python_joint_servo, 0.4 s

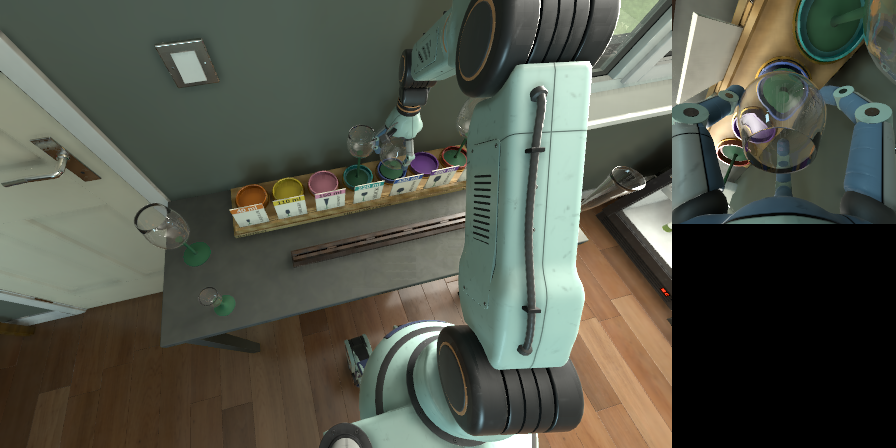R joints 11 38 87 2 48 -17, 537 -112 110, -1 0 -100, 100 8 -1, 89, tips 0 -56 147, 45 25 146, -44 24 147. Torso joints 286. Base. Head -14 62. Camera 34 195 717, 45 -11 -88, -24 -97 0
arm.servo_j([0.200, 0.671, 1.521, 0.030, 0.838, -0.303])
arm.gripper.move(0.089)
arm.move_thumb(0.000, -0.056, 0.147)
arm.move_index(0.045, 0.025, 0.146)
arm.move_middle(-0.044, 0.024, 0.147)
torso.move(0.286)
base.move(0.000, 0.000, 0.000)
head.move(-0.240, 1.086)

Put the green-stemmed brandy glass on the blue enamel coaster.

arm.servo_j([0.200, 0.683, 1.526, 0.031, 0.821, -0.304])
arm.gripper.move(0.075)
arm.move_thumb(0.000, -0.047, 0.147)
arm.move_index(0.027, 0.019, 0.144)
arm.move_middle(-0.026, 0.018, 0.144)
head.move(-0.238, 1.086)
